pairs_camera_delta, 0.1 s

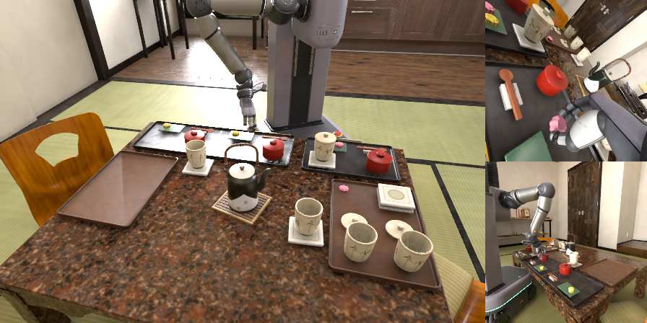R 33 -133 1203, 3 81 58, 13 57 -81, 25, tips 13 20 105, 20 58 105, 5 57 105, -8 35 50. Base. Camera 996, -3 -81 -58

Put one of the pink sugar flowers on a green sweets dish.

position x=-16 y=-4 z=+42 rotation rx=+0.1 ry=-0.1 rz=-0.2 grip=-14 thumb thumb_x=+1 thumb_y=+6 thumb_z=-1 index index_x=+0 index_y=-3 index_z=-1 middle middle_x=+0 middle_y=-3 middle_z=+0 ring ring_x=+0 ring_y=+0 ring_z=+0
